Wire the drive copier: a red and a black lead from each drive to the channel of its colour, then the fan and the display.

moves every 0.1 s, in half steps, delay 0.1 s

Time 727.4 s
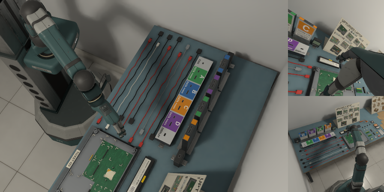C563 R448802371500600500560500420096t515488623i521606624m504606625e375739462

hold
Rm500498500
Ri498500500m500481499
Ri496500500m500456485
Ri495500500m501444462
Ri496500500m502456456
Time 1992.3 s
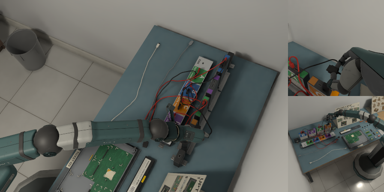C563 R529807362519588544592500460009t519530607i518563608m506544563e405746335

B501500500
B507500499
B517500499
B529500498
B540500497
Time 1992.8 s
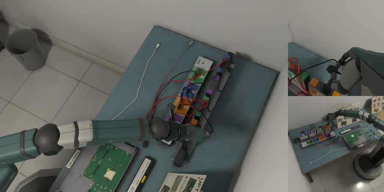C563 R531807366519588544592500460009t518530607i518563608m506544563e408747341

B548500496
B556500496
B561500495
B566500494
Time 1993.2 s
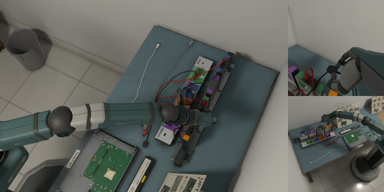C563 R541807383520588543591500459009t518530607i518563608m506544563e419747360

B568500494
B568500495
B566500495
B563500495
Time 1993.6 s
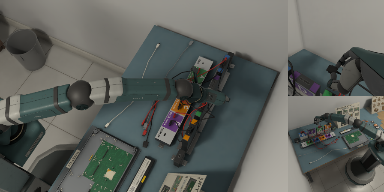C563 R556807405520588543591500458009t518530607i518563608m506544563e433747384

B558499495
B551500496
B542500498
B532500499
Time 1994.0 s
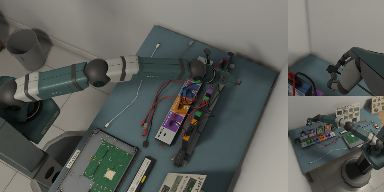C563 R568807424521588543590500457009t518530607i518563608m506544563e444747403

B522500498
B511500499
hold
hold
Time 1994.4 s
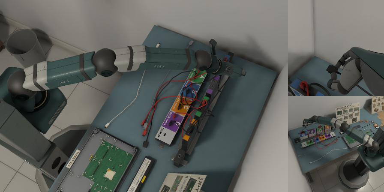C563 R572808429521588542590500456009t518530607i518563608m506544563e447746407

hold
hold
hold
hold
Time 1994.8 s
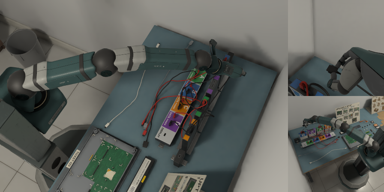C563 R572807429521588543590500456009t518530607i518563608m506544563e447746407

R497530493502502499500
R491556489502504499500
R476554502503502500500
R461534519502498499500
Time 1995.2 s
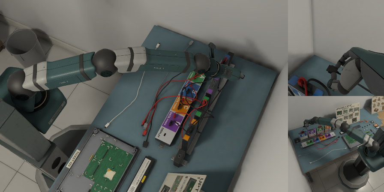C563 R570815428522587543589500455009t518530607i518563608m506544563e447745407

R455516524
R458510521500498500500
R467508516501498502500
R473506511
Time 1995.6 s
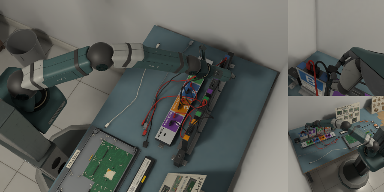C563 R562818432522587545590500456009t518530607i518563608m506544563e444736409

R485502507
hold
R500500503
hold
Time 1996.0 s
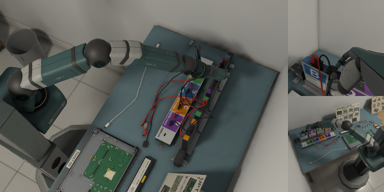C563 R559819433521587545590500457009t518530607i518563608m506544563e443734409

Rt500510495i502489495m500501500
R500506500t500508497i502491497
R502514499t500506497i501493497
R500512500505504496500t500505498i501494498
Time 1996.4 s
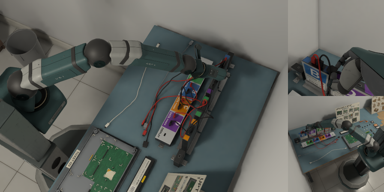C563 R559820434521587545590500457009t518530607i518563608m506545562e443735409

R500506500509508492500t500504498
R498504501512510493500i501495498m500499501
R500504500515512493500t500503499i501496498m500499502
R501506502518514491500m500499503
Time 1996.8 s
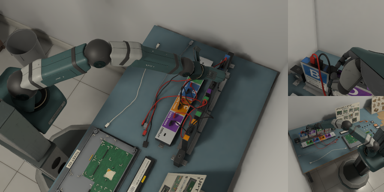C563 R559821434528582549588499452009t518530607i518563608m506545563e443734409

R501508502517512489500t500502499m500499503
R500510503511508494500i500496499m500500503
R501510502m500500503
R501512502
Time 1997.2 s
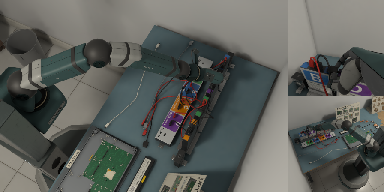C563 R560821434536575555584500445009t518530606i518564608m506544567e443734409

R501512502500500500500m500500502
Ri501497499
hold
hold
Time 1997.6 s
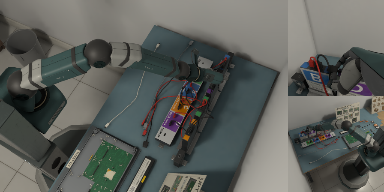C563 R560821434537575555584499445008t518530606i518563608m506544568e443735409

Ri500497499m500500502
Ri500496499
Rt500505499i501493498m500500501
R500506503t500508497i501491496m500500498
R500504503t500509497i501490496m500500497
R500502503
